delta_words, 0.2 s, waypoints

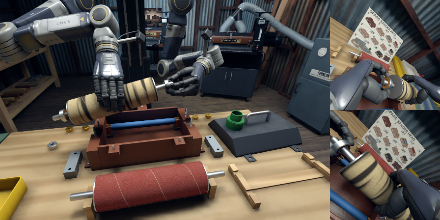R -142 226 464, -5 100 -2, 29 0 -96, 65, tips 15 8 124, 21 88 126, 5 89 125, -12 89 122, -27 85 109. L 10 187 500, -95 21 -23, -27 -18 95, 26, tips 9 -27 123, 25 -68 125, 6 -68 125, -10 -42 56, -22 -42 51. Base. Camera 397, 0 48 88, 100 0 0

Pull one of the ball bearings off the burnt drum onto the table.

R up 4 tipnear 1 close 15t500553483i498470496m501482497r500492499l501497500 L right 3 up 1 tipaway 17 ccw 4 tipleft 4 close 15t513472490i497514496m500513495r500499500l500500500 B500500500
